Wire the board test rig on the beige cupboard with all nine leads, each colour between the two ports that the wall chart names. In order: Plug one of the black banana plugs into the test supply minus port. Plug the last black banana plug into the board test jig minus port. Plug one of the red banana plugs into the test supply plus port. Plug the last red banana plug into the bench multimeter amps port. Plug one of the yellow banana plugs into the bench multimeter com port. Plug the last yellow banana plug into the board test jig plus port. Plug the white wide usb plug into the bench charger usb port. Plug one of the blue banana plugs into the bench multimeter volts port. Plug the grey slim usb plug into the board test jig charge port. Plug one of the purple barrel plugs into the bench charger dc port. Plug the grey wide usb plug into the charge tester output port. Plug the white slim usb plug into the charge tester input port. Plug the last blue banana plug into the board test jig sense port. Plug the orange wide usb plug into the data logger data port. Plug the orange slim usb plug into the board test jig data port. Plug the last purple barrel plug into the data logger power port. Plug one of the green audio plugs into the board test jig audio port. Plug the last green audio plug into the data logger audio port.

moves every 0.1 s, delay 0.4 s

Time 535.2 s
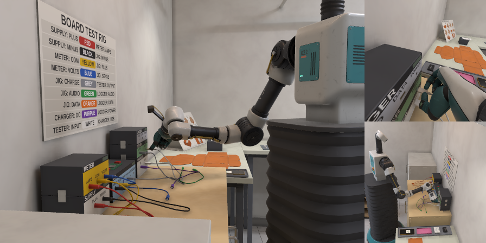C504 R465556582446584508509496600002t517534606i518557609m506545563r490543556l478542551e567532560

R499504498502500518500t504520488i503481487
R500503499503499520500t504521487i504480486
R499502498502499514500
hold
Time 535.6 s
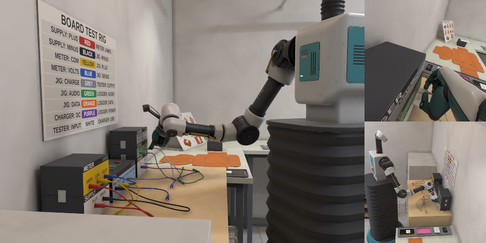C504 R464555582452588508509496600002t516534606i519557609m506545563r490543556l478542551e563531558

hold
hold
hold
hold
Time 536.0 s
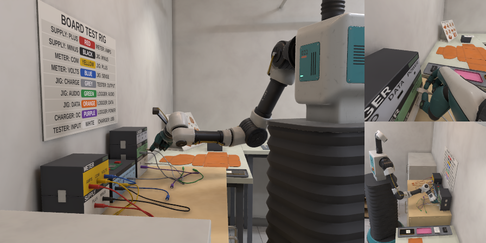C504 R464556582435576509509495599001t516535606i519557609m506545563r490543556l478542551e571534560

R497496498499500493500
R495493498498500485500
R494492499497500480500
R493492499498499481500
R495496498499499494500
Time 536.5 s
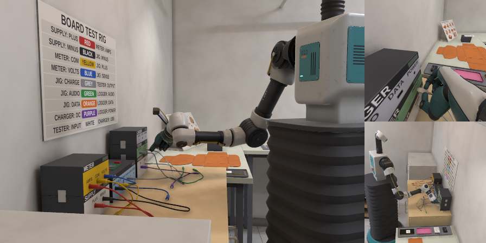C504 R464556582435576509509495599001t516535606i519557609m506545563r490543556l478542551e572534560

R496500497501499508500
R498504497502500518500t506520487
R498504497503500520500
R497502497502500514500
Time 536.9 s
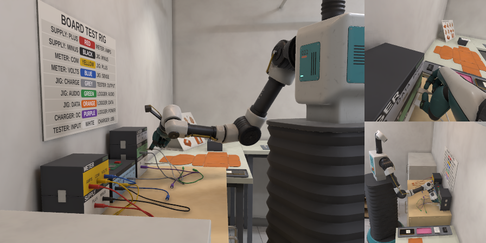C504 R464555582452588507509496600001t516535606i519557609m506545563r490543556l478542551e563531558

hold
hold
hold
R499497497500499497500t506517490i503482488
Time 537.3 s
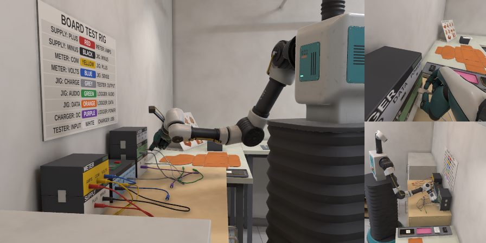C504 R464556582440579509509496599001t515535606i519557609m506545563r490543556l478542551e569533559

R502496497499499493500t506515492i503484489
R503495498499500490500t506514493i503485491
R503496499499500490500t504513493i502487491
R502496500499500493500t503513493i503488492
